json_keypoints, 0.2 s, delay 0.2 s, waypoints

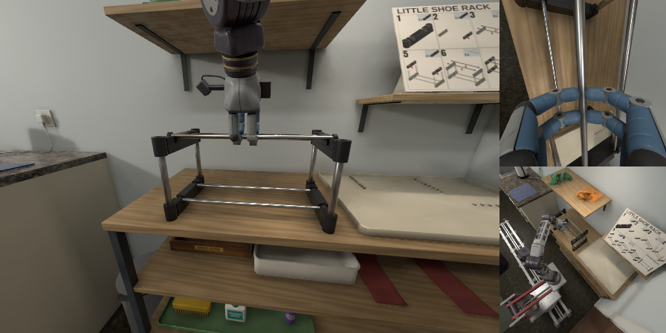R 734 256 211, 50 0 -87, 87 0 50, 6, tips 18 -11 130, 18 11 130, -18 11 130, -18 -11 130. Base. Head 7 18. Camera 327 201 271, 94 11 -31, 12 -99 0
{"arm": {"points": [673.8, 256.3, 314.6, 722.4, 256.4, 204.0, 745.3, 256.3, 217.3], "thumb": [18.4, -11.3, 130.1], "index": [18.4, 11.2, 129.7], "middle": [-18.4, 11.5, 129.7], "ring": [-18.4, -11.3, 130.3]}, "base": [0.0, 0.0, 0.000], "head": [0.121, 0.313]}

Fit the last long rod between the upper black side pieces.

{"arm": {"points": [673.9, 256.8, 307.8, 725.3, 256.6, 198.9, 742.6, 256.4, 208.9], "thumb": [18.4, -6.8, 127.5], "index": [18.4, 1.7, 124.5], "middle": [-18.4, 2.4, 124.1], "ring": [-18.4, -1.8, 125.3]}, "base": [0.0, 0.1, 0.000], "head": [0.118, 0.313]}
